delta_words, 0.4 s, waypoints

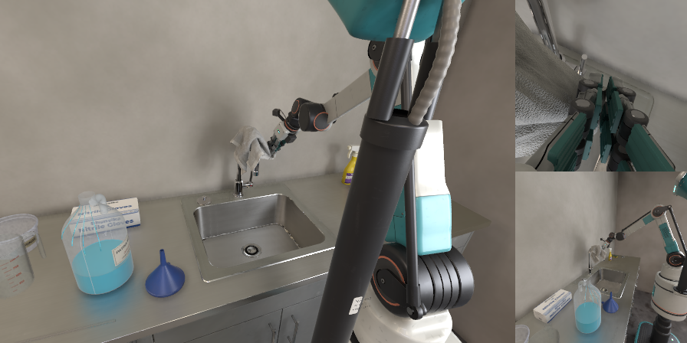R 91 413 1072, -35 79 51, 82 0 57, 6. Camera 684, 3 44 90, 100 -7 0

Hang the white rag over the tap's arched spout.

R left 6 down 9 near 3 ccw 1 open 1
